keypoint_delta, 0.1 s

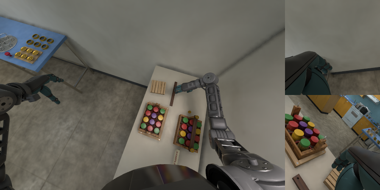R 327 731 289, -2 100 6, -100 -2 -6, 84, tips 15 -3 124, 21 96 126, 4 97 125, -13 96 121. L -411 432 178, 0 100 0, 18 0 -98, 96, tips 15 12 123, 21 -106 124, 4 -106 125, -13 -107 122. Base. Camera 1722, 0 94 34, 100 0 0

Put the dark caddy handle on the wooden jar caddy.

R497507516479500493521501501t500513500i500489500m500488500r500488500 L500500500 B500500500
